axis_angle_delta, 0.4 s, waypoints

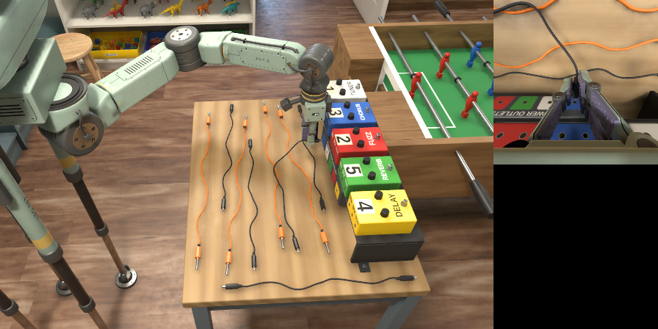R 826 76 57, 5 0 -100, 3 100 0, 11. Base. Camera 583 -745 843, 5 68 -73, 100 -8 0

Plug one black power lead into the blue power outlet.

position: 1.2 -0.2 -0.1; rotation: -0.11 0.36 0.93 0.2; gripper: 0.0
base: 0.0 0.0 0.0
